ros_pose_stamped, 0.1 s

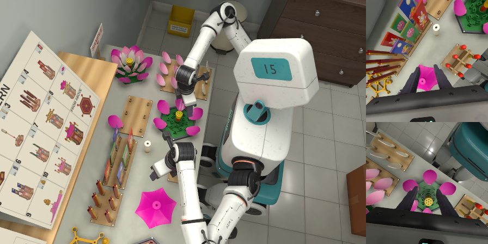R 322 -80 112, -13 -12 -98, -52 85 -3, 62. L 346 260 148, 24 0 -97, -63 -76 -16, 46. Base. Camera 286 651 1265, 3 -49 -87, -96 -27 12
right_pose: {position: {x: 0.3225, y: -0.0801, z: 0.1123}, orientation: {x: 0.269, y: -0.959, z: 0.038, w: 0.081}}
right_gripper: {position: 0.0622}
left_pose: {position: {x: 0.3460, y: 0.2599, z: 0.1477}, orientation: {x: -0.932, y: 0.341, z: -0.116, w: 0.043}}
left_gripper: {position: 0.0462}
base: {forward: 0.0000, left: 0.0000, turn_left: 0.000}

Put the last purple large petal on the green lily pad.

right_pose: {position: {x: 0.3788, y: -0.0520, z: 0.1164}, orientation: {x: 0.221, y: -0.974, z: 0.038, w: 0.028}}
left_pose: {position: {x: 0.3462, y: 0.2601, z: 0.1477}, orientation: {x: -0.932, y: 0.341, z: -0.116, w: 0.042}}
base: {forward: -0.0001, left: 0.0000, turn_left: 0.000}
